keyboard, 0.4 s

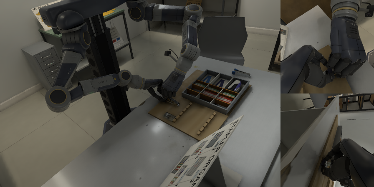R 25 626 746, 55 71 -45, 67 -5 74, 7, tips 13 31 125, 15 62 126, 6 44 68, -10 41 60, -21 40 54. L 39 602 731, -15 98 14, 70 0 71, 8, tips 16 -30 125, 16 -60 126, 7 -45 64, -10 -43 56, -22 -42 51. Base. Camera 1397, -10 61 79, 99 16 0

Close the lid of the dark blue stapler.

R> x6 L> a1 f5 w1 x8 middle 0 0 -1
